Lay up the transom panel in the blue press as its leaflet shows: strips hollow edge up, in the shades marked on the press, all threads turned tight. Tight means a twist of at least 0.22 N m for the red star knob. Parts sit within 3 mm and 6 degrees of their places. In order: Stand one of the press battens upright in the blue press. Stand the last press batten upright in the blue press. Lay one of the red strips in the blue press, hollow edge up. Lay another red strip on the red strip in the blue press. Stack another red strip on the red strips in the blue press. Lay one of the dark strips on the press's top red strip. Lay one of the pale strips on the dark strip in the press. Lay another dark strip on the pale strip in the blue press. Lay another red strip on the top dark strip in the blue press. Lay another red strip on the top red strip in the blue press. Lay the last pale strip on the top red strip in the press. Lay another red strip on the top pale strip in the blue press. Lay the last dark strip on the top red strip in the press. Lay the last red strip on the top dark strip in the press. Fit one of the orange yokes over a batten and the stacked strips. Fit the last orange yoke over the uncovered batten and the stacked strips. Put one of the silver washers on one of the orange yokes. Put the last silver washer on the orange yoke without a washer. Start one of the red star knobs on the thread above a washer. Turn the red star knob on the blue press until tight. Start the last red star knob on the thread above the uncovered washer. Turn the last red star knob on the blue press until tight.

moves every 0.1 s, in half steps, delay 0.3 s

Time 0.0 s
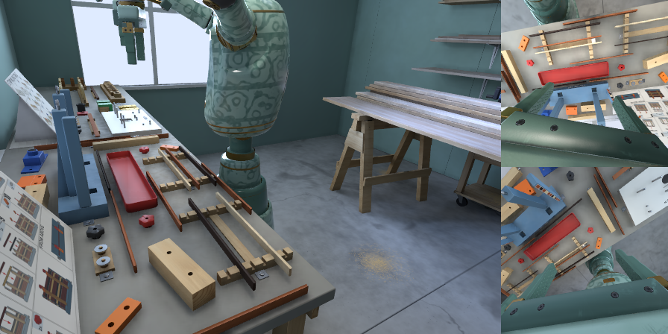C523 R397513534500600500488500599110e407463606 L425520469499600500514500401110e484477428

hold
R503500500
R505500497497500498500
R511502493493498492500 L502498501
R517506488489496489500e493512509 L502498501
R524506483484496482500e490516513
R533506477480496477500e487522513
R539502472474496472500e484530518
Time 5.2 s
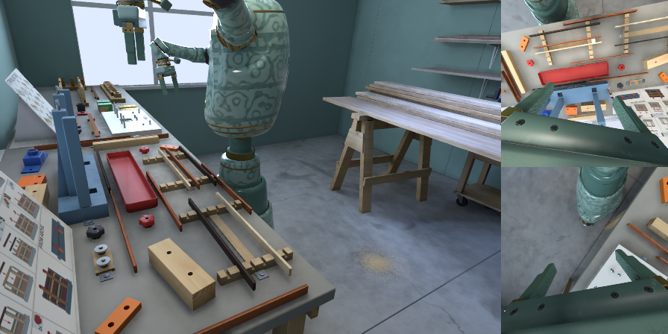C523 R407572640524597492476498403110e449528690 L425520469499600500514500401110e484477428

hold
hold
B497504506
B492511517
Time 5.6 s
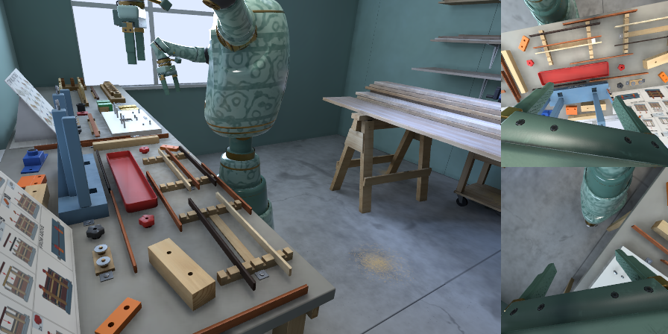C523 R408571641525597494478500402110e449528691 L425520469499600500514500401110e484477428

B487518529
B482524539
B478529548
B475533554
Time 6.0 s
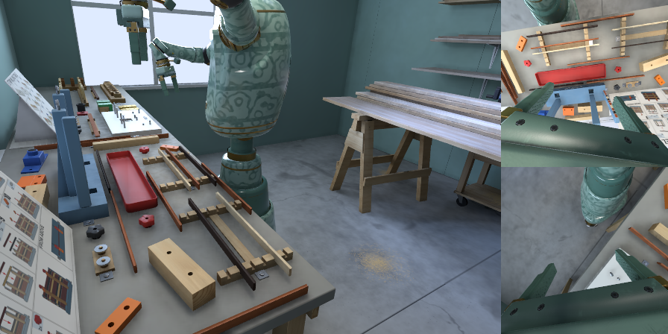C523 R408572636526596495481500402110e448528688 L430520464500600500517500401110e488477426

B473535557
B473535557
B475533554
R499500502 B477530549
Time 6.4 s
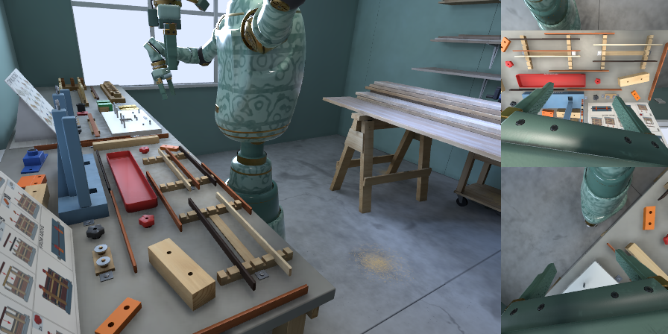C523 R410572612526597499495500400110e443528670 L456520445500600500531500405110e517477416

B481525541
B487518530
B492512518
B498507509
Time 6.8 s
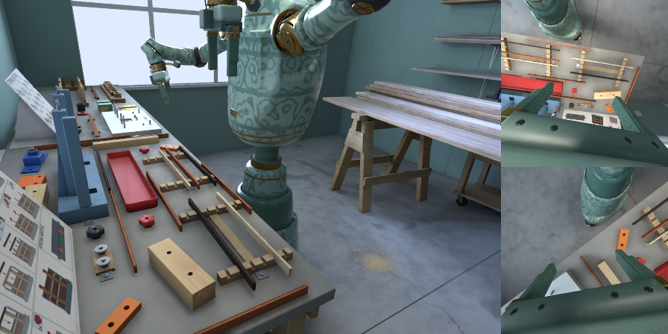C523 R417571587526597503510500401110e440528649 L488520428499600500545500411110e553477410

B504509513
B511519528
B516531545
B520540558
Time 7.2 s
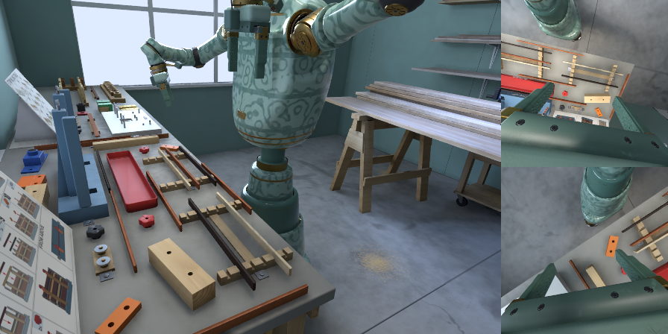C523 R419571578525597504515500401110e439528640 L498520424499600500549500413110e567477408

B523545566
B524547568
B523545565
B520540558
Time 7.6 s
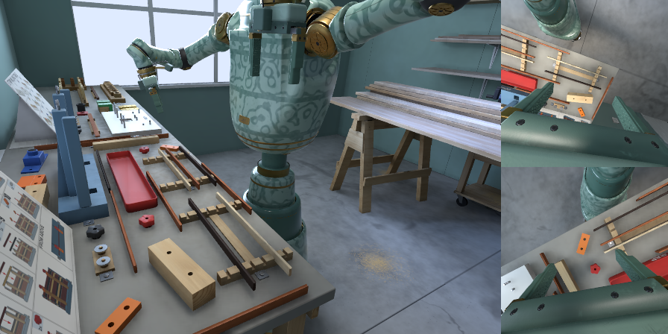C523 R415571546525597508529500404110e428528615 L515520405500600500561500421110e583477401

B516533547
B511522531
B505509514
hold
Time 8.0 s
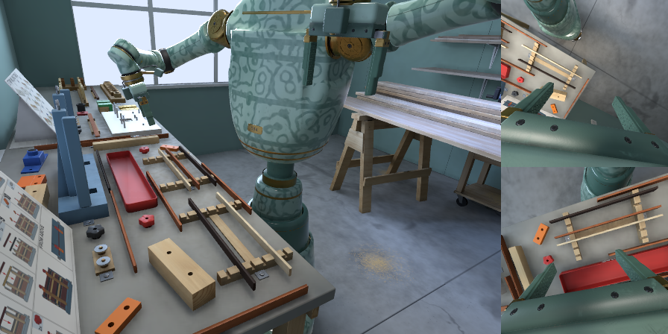C523 R418571506523597512546500411110e417528574 L541520385499600500575500433110e610477393

hold
hold
hold
hold
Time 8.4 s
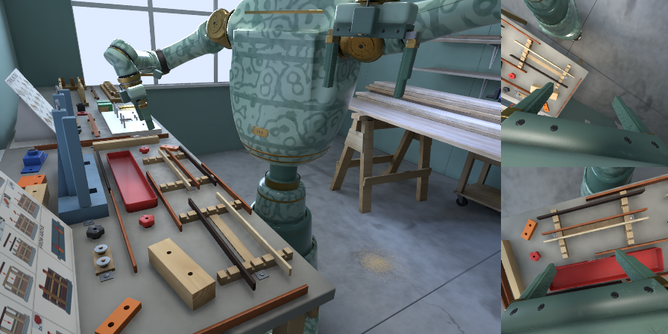C523 R419572498523597513549500413110e416528562 L547520382499600500577500436110e619477391

hold
hold
hold
hold
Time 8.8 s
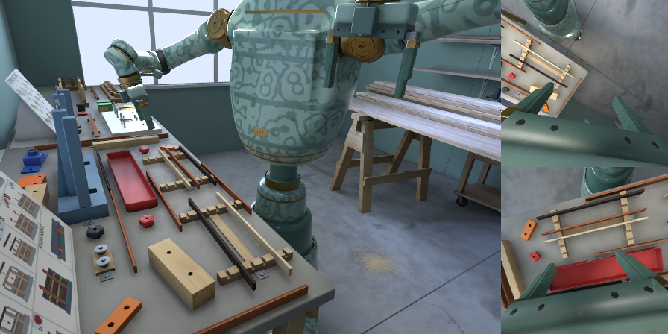C523 R419571498523597513549500413110e416528562 L547520381500600500577500436110e618477391

R497502508500500500460 L501510498500502500500
R491506518500500500460 L500524497497504500500
R480516542500500500460 L499558492493510499500e505540491
R471526566 L501592486488514499500e506556489
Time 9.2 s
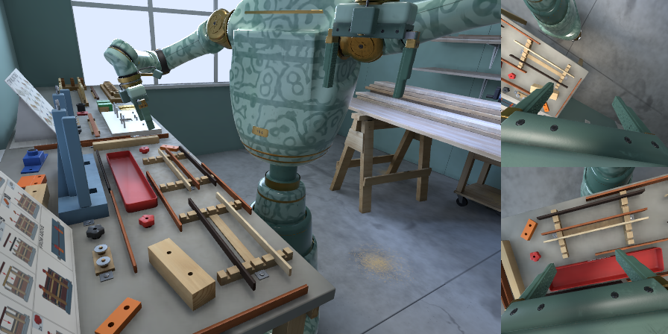C523 R419571498523597513549500413107e416528562 L547520381499600500577500436110e618477391

R463532583 L502616481486518499500
R457536591e547504560 L500628480484520500500
R454536594e555524550 L500630480484522500500
R455538597502502501500e558534540 L500632480484522500500
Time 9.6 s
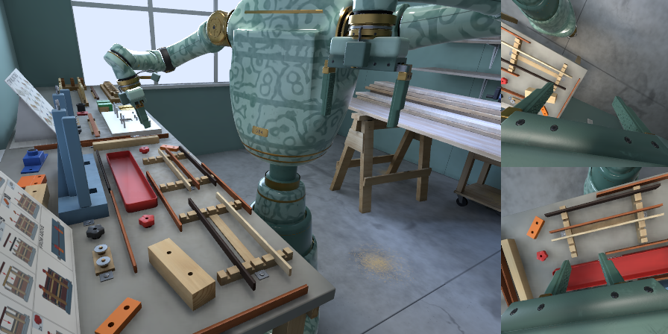C523 R414576508523597513549500413052e419526569 L547535379501600494572495430110e619484390

R455538597e555538528 L500632480484522500500e489540489
R456538595e551538519 L500630480483522499500e483542486
R456538595e545538510 L500630480483522499500e477542484
R456538595e538540500 L504626482484526500500
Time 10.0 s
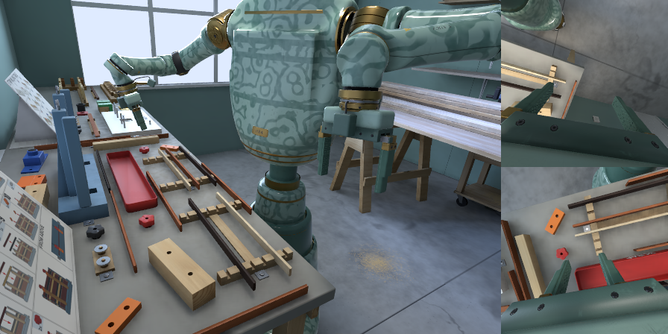C523 R404583528523597512549499413052e430530581 L547563374500599483560487421110e618492388

R457538594e530540491 L513610493486534502500
R458538592503500500500e519528492 L526594505486542502500e510536510
R463536586e508516493 L540576516487550500500e531532522
R466532575502500501500e503514490 L548566523487556500500e541524529
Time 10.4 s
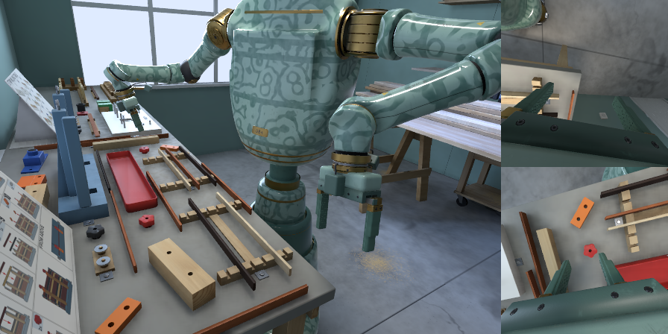C523 R394591548523597512549499413052e440538583 L548591370498596473545477414110e613501385

R476522550e501514488 L550560527487560500500e538514530
R486512527 L552560528488562499500e533510526
R494504508 L553560526488562499500e527512524
L552560528488560499500e521512519
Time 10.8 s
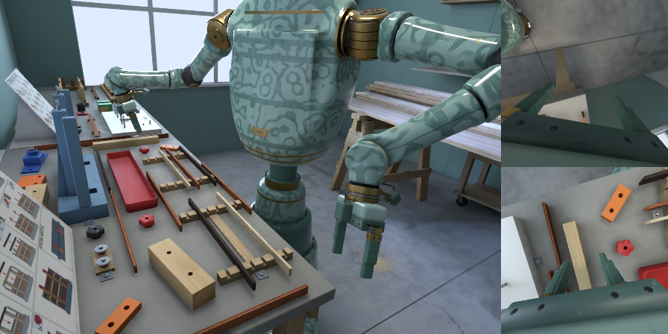C523 R387598565524596512548499412052e442542582 L556607374487593467510468406110e617507388

L553560529488558499500e513518515
L551558529488558499500
R500500500 L552560531490560497500
L552560531490560497500
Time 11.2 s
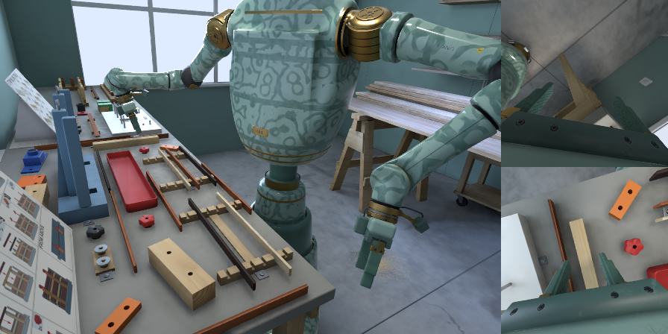C523 R385599567523597513548500412052e442543580 L567620380474591467468460414110e622510393

L555560530490560497500
L555560530488560499500
L555560530487560497500
L553560534487560497500e481546505
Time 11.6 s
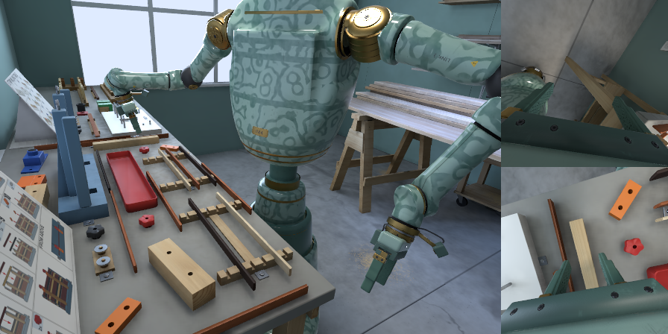C523 R385599567523597513548500412052e442544580 L578633386464589474435455439110e623515395

L549558538488560499500e475550503
L541552545489560501500
L525540565484558508500
L506528586482554514500
